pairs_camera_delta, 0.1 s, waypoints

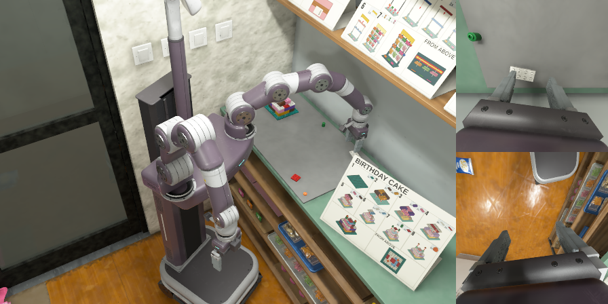R -3 347 1449, 1 71 70, 60 -57 56, 94. L 558 -35 1930, 1 70 71, -31 -67 67, 63. Base. Camera 2231, -2 -71 -70

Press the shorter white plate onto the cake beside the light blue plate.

R: position x=-1 y=+0 z=+0 rotation rx=+0.0 ry=+0.1 rz=+0.0 | L: position x=+19 y=+20 z=-3 rotation rx=-0.2 ry=+1.1 rz=+0.3 | base forward=+0 left=+0 turn_left=+0.0
